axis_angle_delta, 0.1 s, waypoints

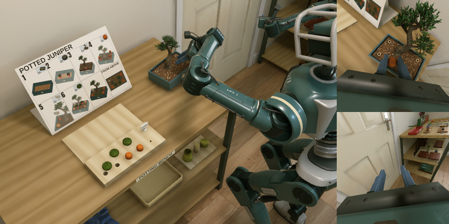R 516 -390 950, 58 -76 -30, -78 -62 4, 42. L 586 175 949, 60 37 -71, 52 -85 -1, 26. Base. Camera -286 1052 1957, 49 -46 -74, -68 -73 0

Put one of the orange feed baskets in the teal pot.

right position: -0.1 0.0 0.0
left position: 4.6 -6.3 -0.9; rotation: -0.11 0.11 -0.99 2.9; gripper: 2.2
base: 0.0 0.0 0.0
